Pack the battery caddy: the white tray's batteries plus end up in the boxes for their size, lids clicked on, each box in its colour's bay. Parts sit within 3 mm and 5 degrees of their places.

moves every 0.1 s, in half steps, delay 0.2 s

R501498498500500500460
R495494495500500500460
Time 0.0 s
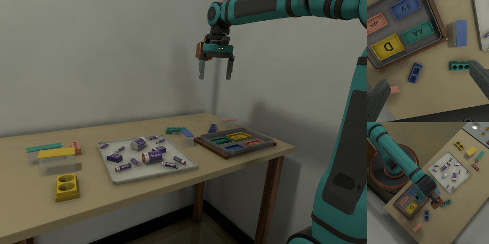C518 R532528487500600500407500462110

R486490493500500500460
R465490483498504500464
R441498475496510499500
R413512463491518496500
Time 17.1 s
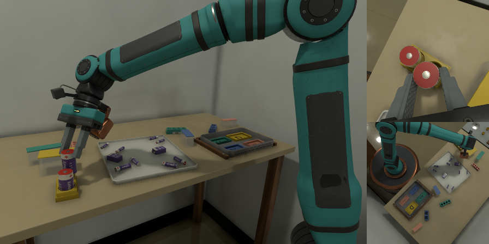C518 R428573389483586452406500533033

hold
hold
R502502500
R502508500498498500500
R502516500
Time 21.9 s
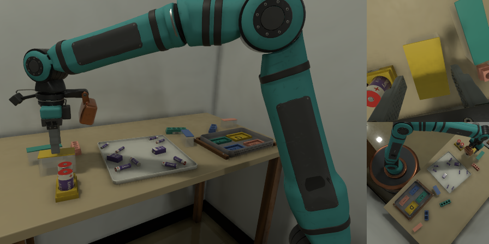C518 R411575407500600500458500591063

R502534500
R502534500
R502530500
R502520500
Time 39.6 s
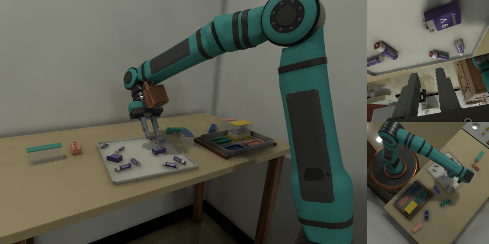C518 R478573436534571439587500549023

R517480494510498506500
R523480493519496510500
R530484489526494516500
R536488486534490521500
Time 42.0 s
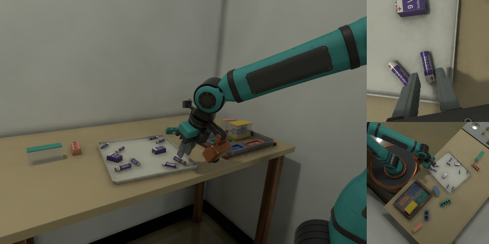C518 R504584427471591529571500570023

hold
R500508498502500500500
R500518498
R500528498
R500528498
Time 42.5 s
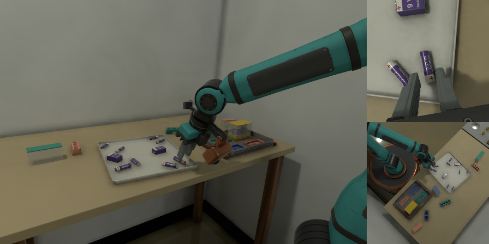C518 R504585427470591530571500570023

R500524498
R500516498
hold
R502502500
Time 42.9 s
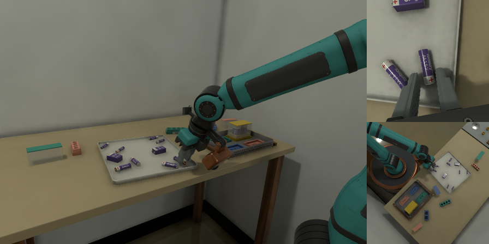C518 R503590427470591530571500570023

hold
R502498500500500500483
hold
hold
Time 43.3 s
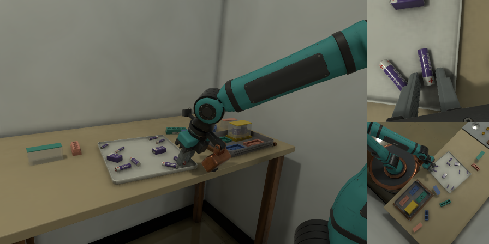C518 R503591427470591530571500570023

hold
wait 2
R501486498
R500470500500502500500
R497454515495506495500
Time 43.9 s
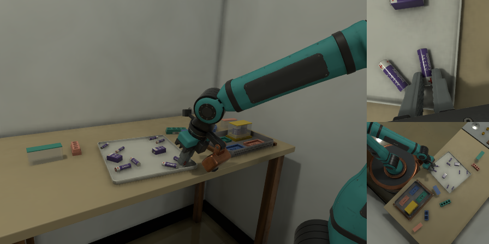C518 R504591427470591530571500570013

R493444532489512490500
R490450547482522484500
R488458554477528481500
R488468556472532478500
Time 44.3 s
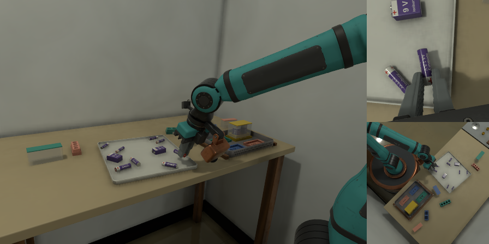C518 R503584430474593528574500567013

R486474557470532478500
R489478558468534479500
R489482558467534481500
R489484558465534483500
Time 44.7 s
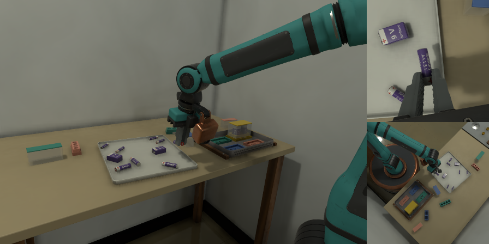C518 R500578440492599514586500551013

R489484558465534483500
R489486560464534486500
R489486560464534488500
R489488560463534490500
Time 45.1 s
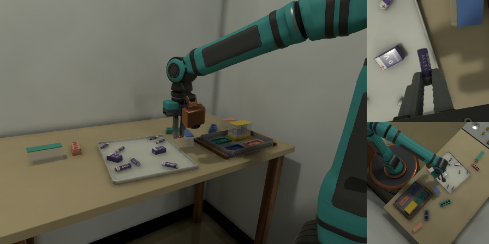C518 R499576449501600497593500536013

R489488560463532492500
R489490560462532494500
R489490560462532494500
R489492560462534496500
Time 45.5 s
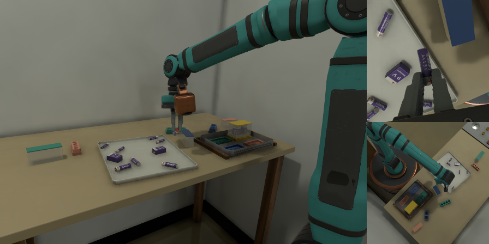C518 R497574459504597476598500517013

R489492560461534499500
R489492560461534501500
R489492560462534503500
R489494560462534505500
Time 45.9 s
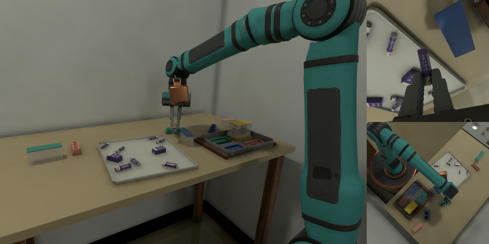C518 R494573469499589455600500498013

R489496560463534507500
R489496560463534509500
R487496560463534511500
R489498560464532512500
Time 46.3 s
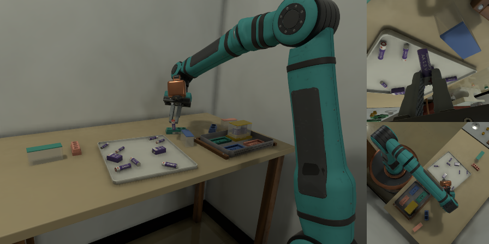C518 R492573479487577438598500479013

R489498560464532514500
R489500560465534516500
R489502560465534518500
R487504560469530517500
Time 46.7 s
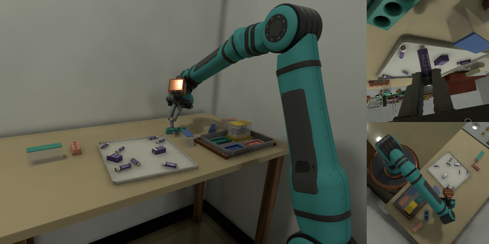C518 R490573489470562427592500461013

R489508560475524516500
R491512551484518510500
R493516539491510506500
R497512521497506503500
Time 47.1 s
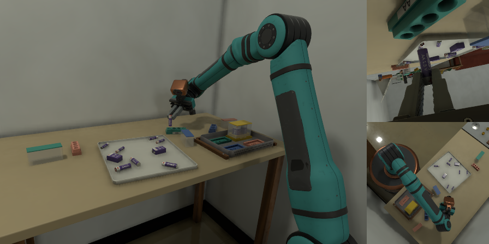C518 R488574499453545424585500447013

hold
hold
hold
R500498498
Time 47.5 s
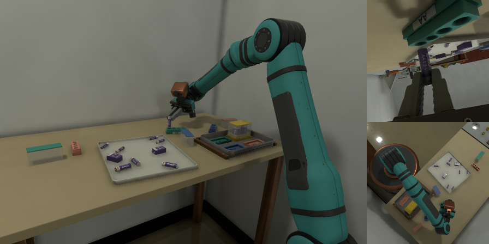C518 R487576503449543425583500444013

hold
R500500498
R501506498
R501512498500498500500
R502518500
R500522500
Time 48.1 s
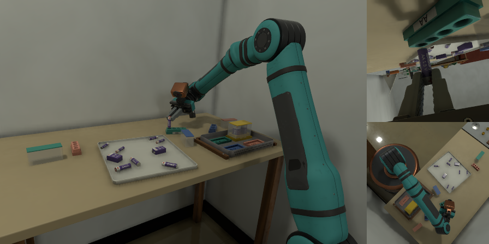C518 R487577503449543425583500444013

R500522500
R501520498
R501514498
R501508498
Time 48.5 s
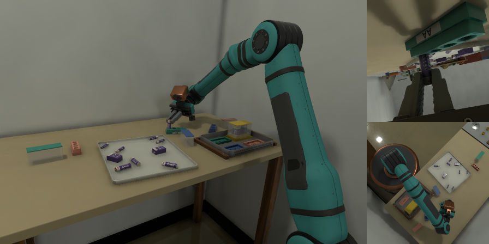C518 R487580503450543425583500445013

hold
hold
hold
R502498500500500500510
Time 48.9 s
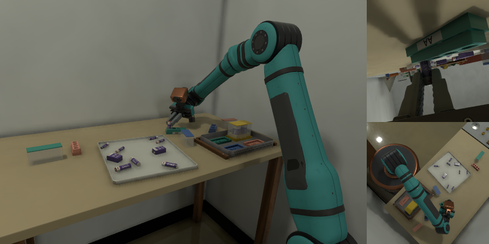C518 R487582503450543425583500445013

R502498500500500500506
hold
hold
R500496498
R500486498
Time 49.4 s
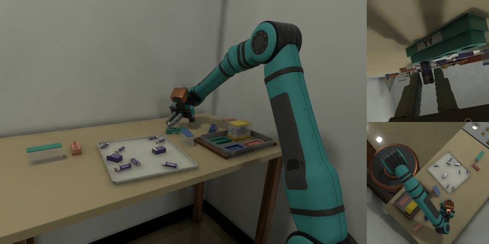C518 R487582503450543425583500445019

R499472496
R496454482502504500500
R492444467505508497500
R486450450512518491500
R483466442519528485500
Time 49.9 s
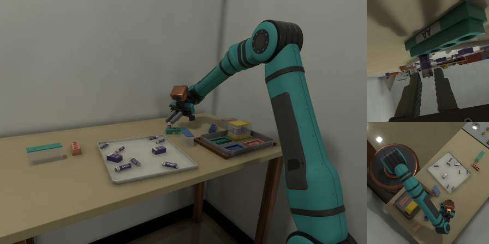C518 R487579502450543425583500444019

R482480441523534482500
R483488444524538480504
R485492446524538478500
R486494448521540477500
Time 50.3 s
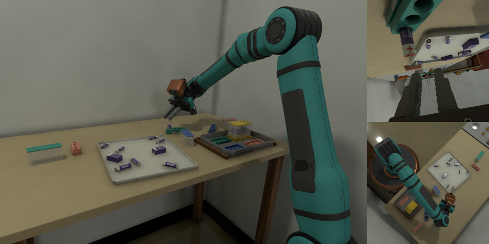C518 R484573494444552436575499434019

R486496448521540475500
R486496448518540473500
R486496448518538473500
R486496448516538472500
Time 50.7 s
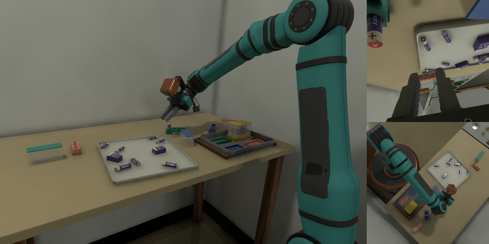C518 R481572485440567456559499419023

R486498448516538472500
R486498448514538470500
R486498448512538471500
R486498448509538469500
